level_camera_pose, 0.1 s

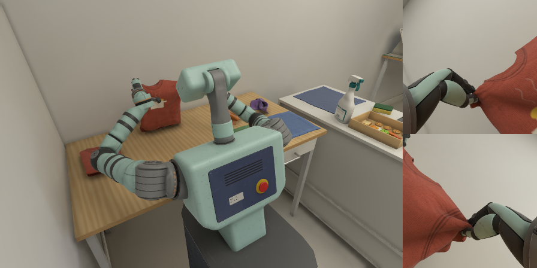R -115 462 1231, -56 55 63, -36 -84 41, 0, tips 13 32 105, 18 43 106, 3 36 105. L -340 434 1098, -37 52 77, 23 86 -46, 0, tips 13 -32 105, 18 -43 106, 3 -39 106. Base. Camera 1523, -2 55 84, 100 4 0
R471616558444555563464416541000t500500500i500500500m500500500 L415608524463552577523586454000t500500500i500500500m500500500 B500500500

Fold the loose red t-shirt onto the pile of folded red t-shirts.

R474621553445557561461418542000t505536479i496475486m501490493 L418614519464554576524584451000t505465481i496525486m502513492
